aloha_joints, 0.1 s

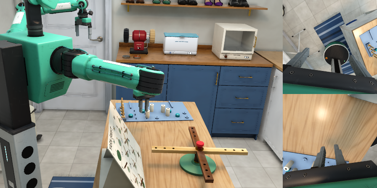R joints 86 86 -102 128 -100 78 -22, 384 -407 142, 1 -1 -100, -91 42 -1, 24. L joints 121 43 -103 95 -67 98 -129, 568 251 431, 0 0 -100, 0 -100 0, 110. Torso joints 726. Base. Camera -814 -1265 818, 75 55 -37, 60 -80 4
[2.113, 0.755, -1.791, 1.665, -1.174, 1.704, -2.250, 1.00, 1.502, 1.509, -1.774, 2.241, -1.744, 1.363, -0.386, 0.21, 0.726, 0.000, 0.000, 0.000]

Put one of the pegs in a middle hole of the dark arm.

[2.113, 0.756, -1.791, 1.665, -1.173, 1.704, -2.251, 1.00, 1.554, 1.392, -1.837, 2.270, -1.760, 1.357, -0.403, 0.21, 0.726, 0.000, 0.000, 0.000]
